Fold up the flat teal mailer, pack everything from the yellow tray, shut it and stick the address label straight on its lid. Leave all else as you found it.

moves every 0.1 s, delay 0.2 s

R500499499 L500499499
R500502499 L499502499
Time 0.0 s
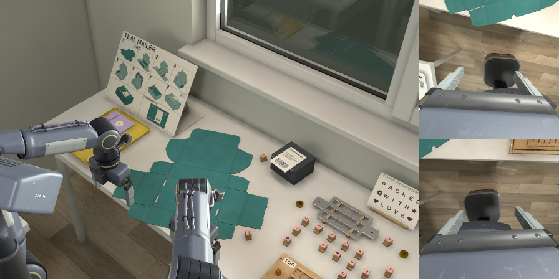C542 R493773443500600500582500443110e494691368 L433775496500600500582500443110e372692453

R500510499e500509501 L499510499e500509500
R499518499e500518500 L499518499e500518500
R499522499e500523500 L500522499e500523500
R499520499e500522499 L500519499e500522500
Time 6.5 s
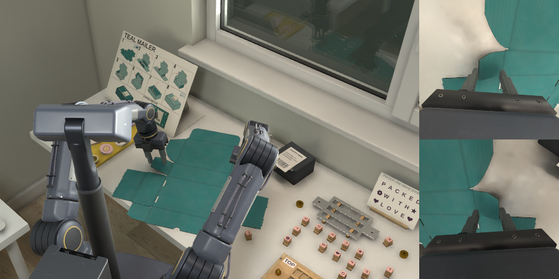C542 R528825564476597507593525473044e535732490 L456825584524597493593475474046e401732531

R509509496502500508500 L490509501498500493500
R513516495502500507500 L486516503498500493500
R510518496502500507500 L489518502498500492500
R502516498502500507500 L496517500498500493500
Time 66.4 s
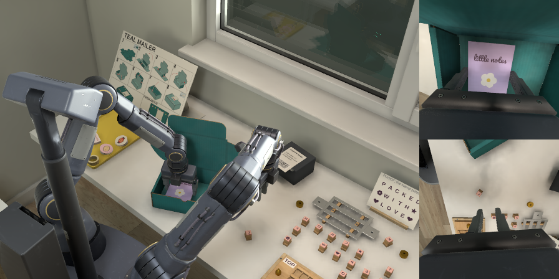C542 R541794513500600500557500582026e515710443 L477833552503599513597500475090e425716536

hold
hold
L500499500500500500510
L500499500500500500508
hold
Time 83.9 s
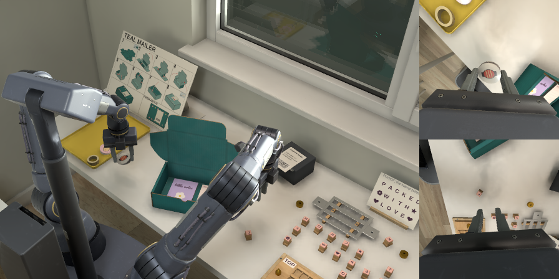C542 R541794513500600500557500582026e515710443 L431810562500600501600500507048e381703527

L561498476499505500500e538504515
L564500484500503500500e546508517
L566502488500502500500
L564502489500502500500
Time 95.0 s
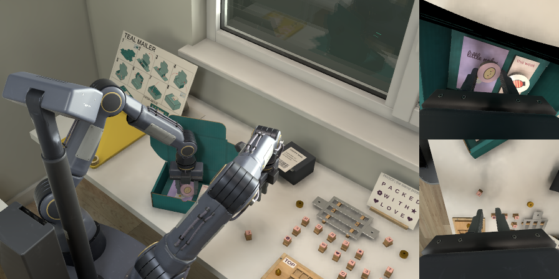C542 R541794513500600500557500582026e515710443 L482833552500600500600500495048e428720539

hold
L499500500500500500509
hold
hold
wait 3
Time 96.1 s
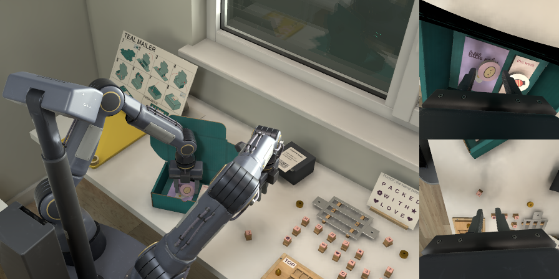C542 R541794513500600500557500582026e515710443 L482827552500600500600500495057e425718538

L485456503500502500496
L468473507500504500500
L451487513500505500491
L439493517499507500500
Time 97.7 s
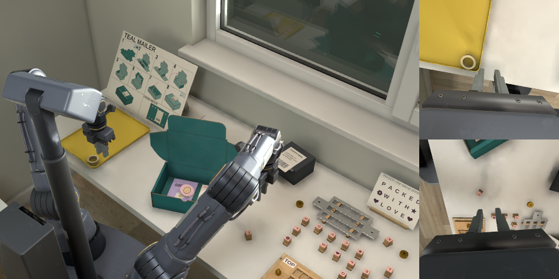C542 R541794513500600500557500582026e515710443 L397821591500600500578500438021e375708537

L480505513501507500500
L492502505
hold
hold
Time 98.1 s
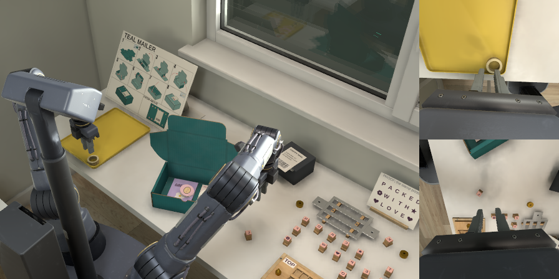C542 R541794513500600500557500582026e515710443 L389823596500600500573500431021e373711541

hold
hold
hold
L501499499
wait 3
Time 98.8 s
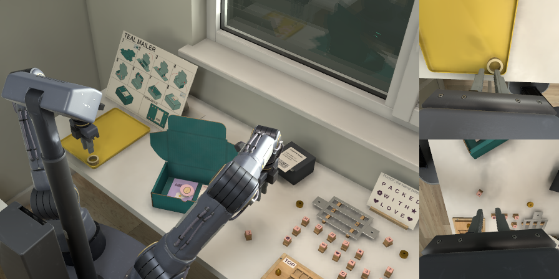C542 R541794513500600500557500582026e515710443 L389823596500600500573500431021e373711541

L499513499
L499526499
L499530499
L500522499
L500511499500500500500
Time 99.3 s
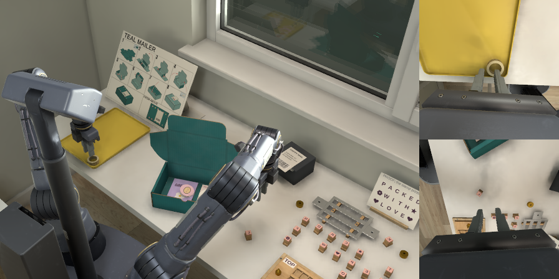C542 R541794513500600500557500582026e515710443 L389831596500600500573500431021e375714546

hold
hold
L500499499500500500487
hold
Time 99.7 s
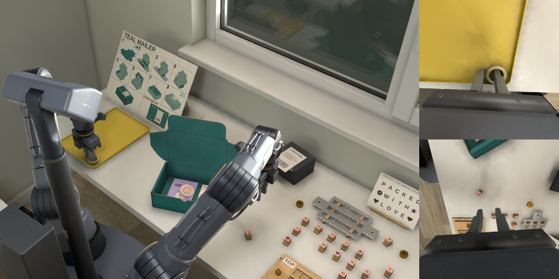C542 R541794513500600500557500582026e515710443 L389835596500600500573500432021e375716548

hold
hold
hold
hold
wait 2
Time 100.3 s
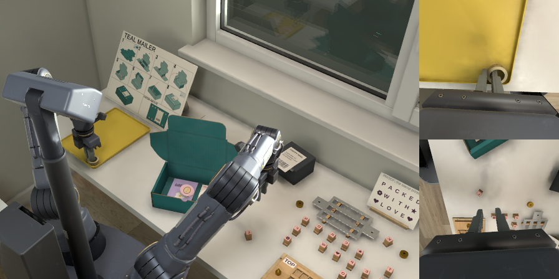C542 R541794513500600500557500582026e515710443 L389835596500600500573500431009e375716548

L500486499500500500497
L501472498
L509467490501499500500
L520470480500497500500
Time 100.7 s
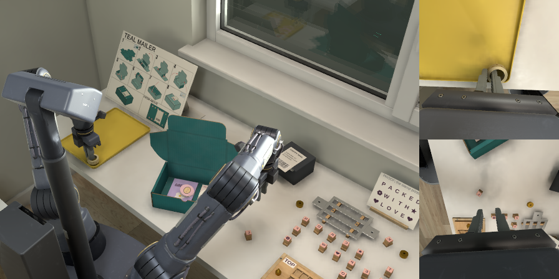C542 R541794513500600500557500582026e515710443 L390828596500600500573500432008e374713545

L532475467500494500500
L541481458500493500500
L547483453500492500500
L546483454500492500500
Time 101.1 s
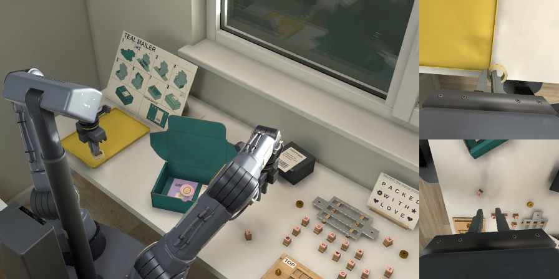C542 R541794513500600500557500582026e515710443 L402819583500600500578500437008e374706533

L547483453499492500500
L548484453499492499500
L552487457500493499500
L556490461500494500500
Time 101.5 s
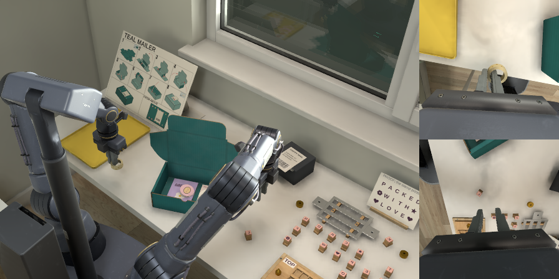C542 R541794513500600500557500582026e515710443 L425811562500600500585500448008e375703526

L560495470499495500500
L562500476499496499500e541506519
L562503480500497499500
L556506484500498499500
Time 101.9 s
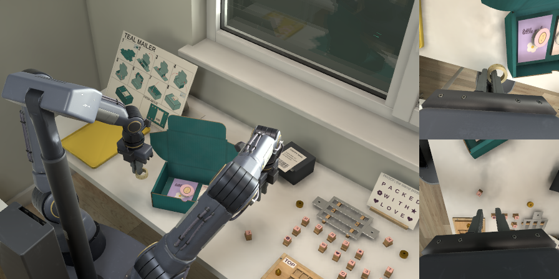C542 R541794513500600500557500582026e515710443 L448810551499600500588501453008e388704531

L541517489
L524531493
L509542498
L502545499
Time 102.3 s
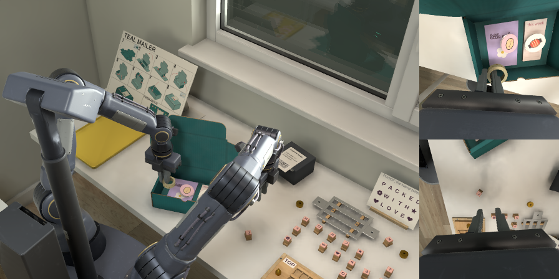C542 R541794513500600500557500582026e515710443 L466817546499600500589501454008e406709536

L498535500
L498521500
L499510500500499500500
hold
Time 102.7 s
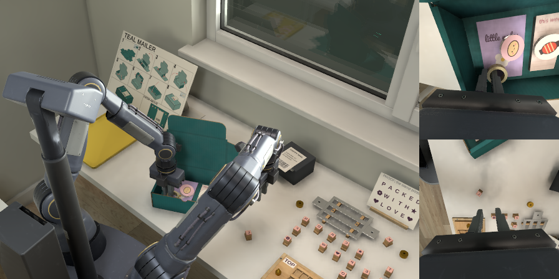C542 R541794513500600500557500582026e515710443 L466832546500600500589500454008e416714540

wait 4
L498499500
hold
hold
hold
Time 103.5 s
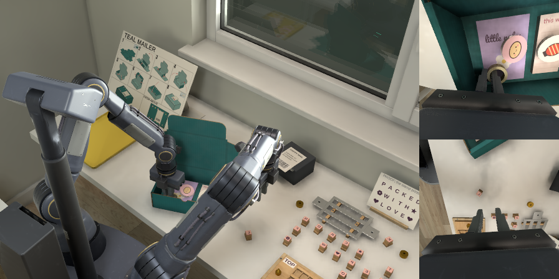C542 R541794513500600500557500582026e515710443 L466833546500600500589500455008e416714540

L499500500500500500511
hold
hold
hold
L500492499
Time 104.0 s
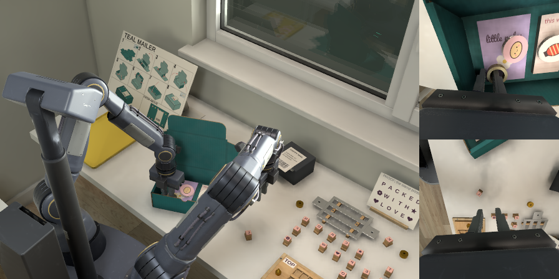C542 R541794513500600500557500582026e515710443 L466833546500600500589500455019e416714540

L500480499
L499465500500501499500
L498452500500502499500
L496449501500513499500
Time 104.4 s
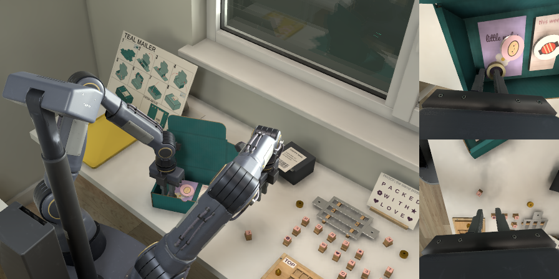C542 R541794513500600500557500582026e515710443 L466825546500600500589500455019e411711538

L492455503500531498500
L488464505500544497504
L486470505500550497500
L485473505499551497506
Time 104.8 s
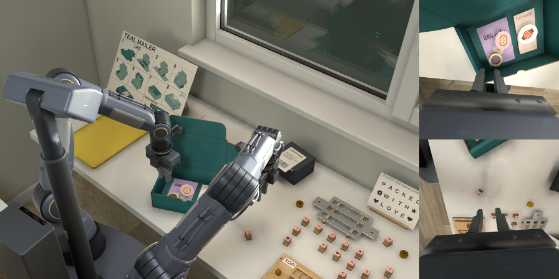C542 R541794513500600500557500582026e515710443 L463805547504600499559497419019e396706535

L486474505499552497500
L486475504500551497508
L485474504500553496500
L487476504500547497509
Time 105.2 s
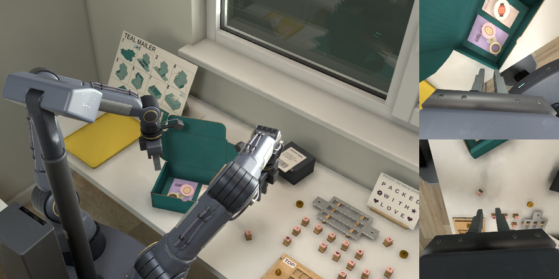C542 R541794513500600500557500582026e515710443 L458795549506600495496496400019e384705533

L489481503500538498500
L493488501500525498500
hold
L499499500500502500500
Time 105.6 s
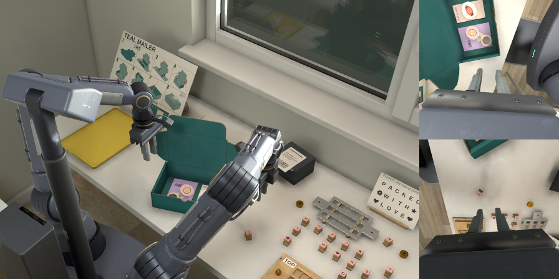C542 R541794513500600500557500582026e515710443 L453787551507599492444497418028e378705531

hold
hold
L499499499500500500500
hold
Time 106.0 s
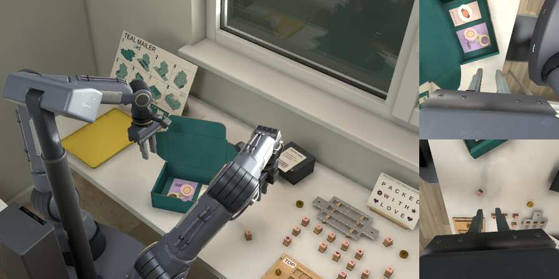C542 R541794513500600500557500582026e515710443 L453787551506599491442497419028e378705531

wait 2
B499497504
B497489516
B495477533
B493466549
B492458561
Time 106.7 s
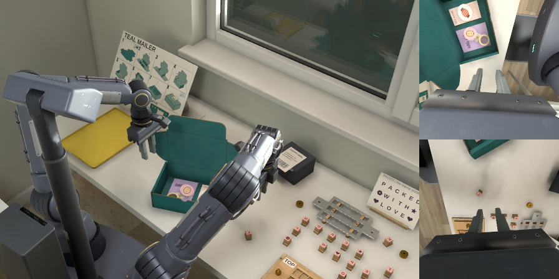C542 R541794515500600500553500585026e518710444 L451787549507599491446497416028e378705526

B491454567
B491454567
B491456565
B492462555
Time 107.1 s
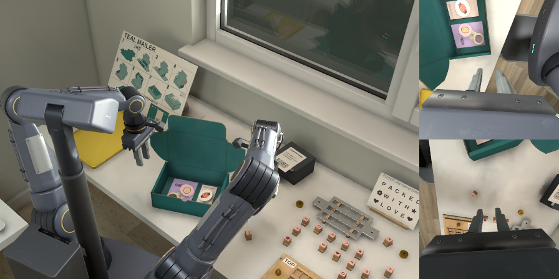C542 R541794523500600500537500593026e533710449 L447787539508599493463497407028e379705503

B494471542
B496483525
hold
hold
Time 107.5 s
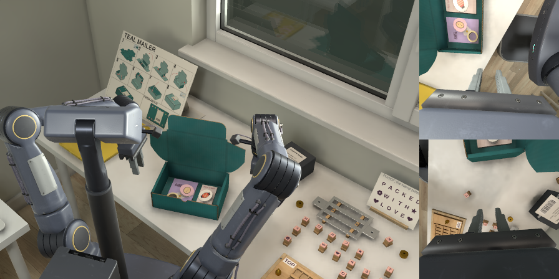C542 R541794529500600500524500597026e542710455 L446787532509599494475497403028e383705488

hold
hold
hold
hold
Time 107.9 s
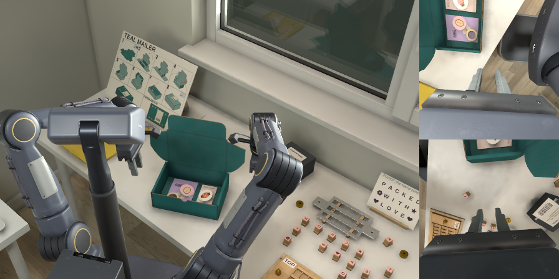C542 R541794529500600500524500597026e541710455 L445787533509599494475497403028e382705488

hold
L501497512
R498498501 L503494527
R492492509500500502500 L505492543
